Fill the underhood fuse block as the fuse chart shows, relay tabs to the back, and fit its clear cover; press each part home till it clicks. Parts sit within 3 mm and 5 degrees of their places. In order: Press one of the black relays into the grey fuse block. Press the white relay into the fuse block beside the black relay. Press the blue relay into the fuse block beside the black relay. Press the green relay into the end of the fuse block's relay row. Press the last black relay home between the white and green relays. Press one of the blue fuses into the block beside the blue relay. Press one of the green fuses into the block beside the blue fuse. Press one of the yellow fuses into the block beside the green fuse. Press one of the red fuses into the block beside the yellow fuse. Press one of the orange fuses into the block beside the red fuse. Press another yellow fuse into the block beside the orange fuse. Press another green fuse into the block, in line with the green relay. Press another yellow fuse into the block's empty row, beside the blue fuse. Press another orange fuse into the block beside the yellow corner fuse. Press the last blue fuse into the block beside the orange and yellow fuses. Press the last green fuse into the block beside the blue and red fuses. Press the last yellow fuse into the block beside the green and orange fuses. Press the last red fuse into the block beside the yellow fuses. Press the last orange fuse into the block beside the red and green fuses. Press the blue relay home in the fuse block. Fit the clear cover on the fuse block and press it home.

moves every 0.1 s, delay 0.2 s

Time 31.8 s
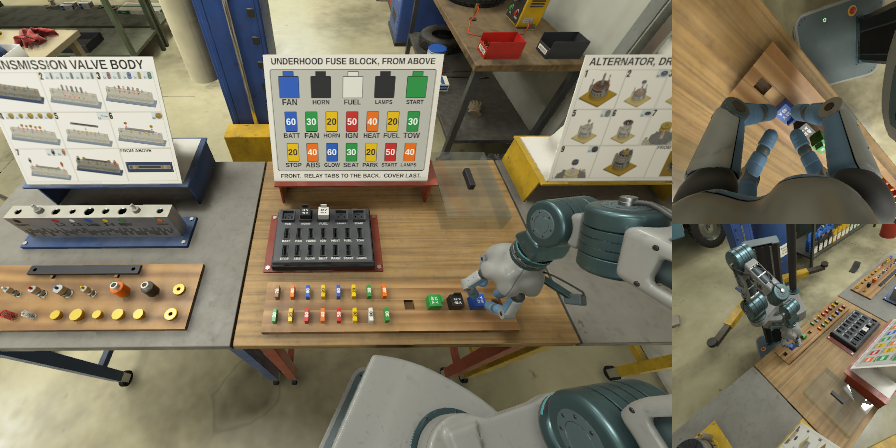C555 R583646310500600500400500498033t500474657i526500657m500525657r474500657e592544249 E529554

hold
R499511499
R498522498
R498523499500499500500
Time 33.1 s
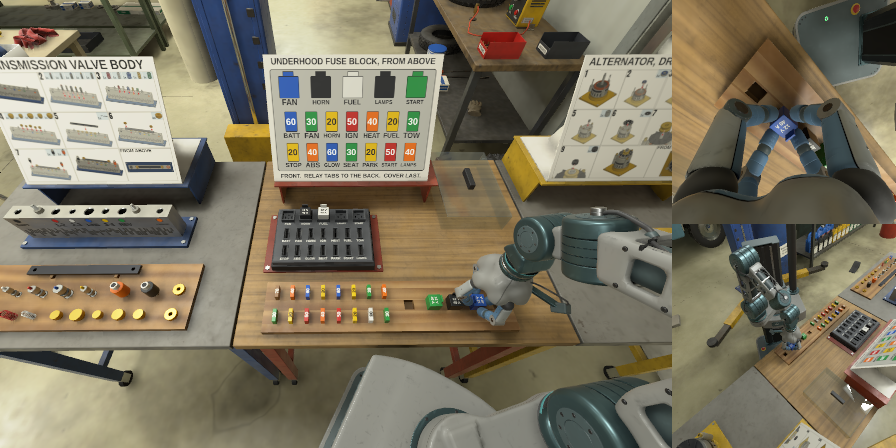C555 R583655309500600500400500498026t500477657i523500657m500523657r477500658e591544254 E529554

Rt500510495i486500493m500485493r516500492
R500499500i486500493m500484493r516500492
R500492500
R500484501
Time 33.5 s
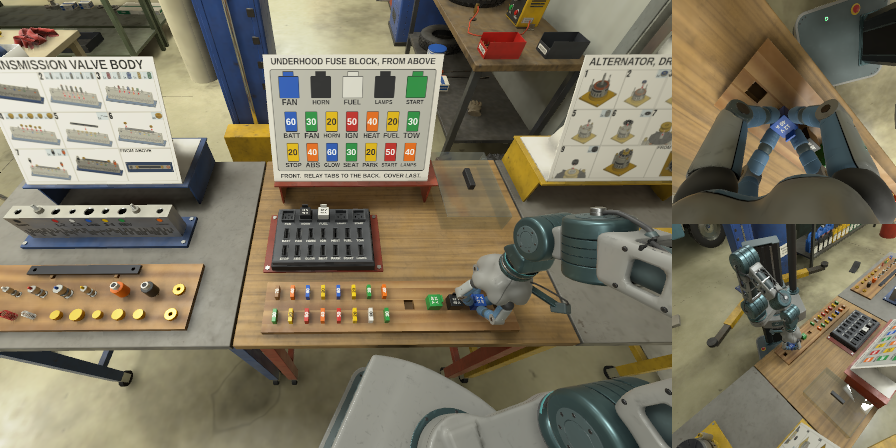C555 R583655309500600500400500497023t500479657i521500656m500522657r478500657e591544254 E529554

R499473501
R497465502500501500500
R492462504500504500500i486500493m500484492r516500492
R487465506500507500500t500511495i484500492m500482491r518500491
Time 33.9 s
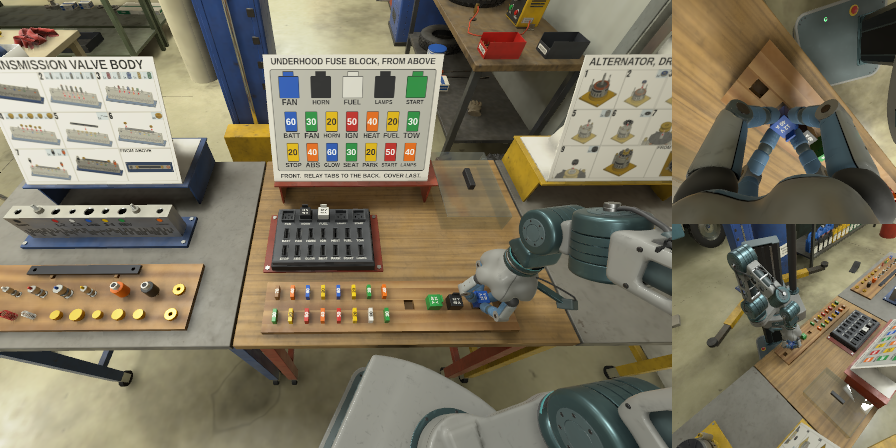C555 R583649310500600500400500498023t500479657i521500656m500521657r479500657e592544250 E529554

R482470510499512500500t500512494i482500491m500480490r520500489
R477474512499516500500t500513494i481500490m500479489r521500489
R472479515499518500500
R468483517500518501500
